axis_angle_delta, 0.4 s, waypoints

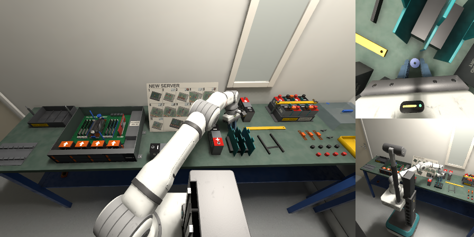R -422 -535 16, -20 28 -94, 83 56 -1, 28. Base. Head -90 46. Camera -77 70 737, 0 -70 -72, -100 0 0

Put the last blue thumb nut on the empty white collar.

position: 0.1 0.0 -0.1; rotation: 0.89 -0.07 0.46 0.9; gripper: 2.1
base: -0.1 0.0 0.0
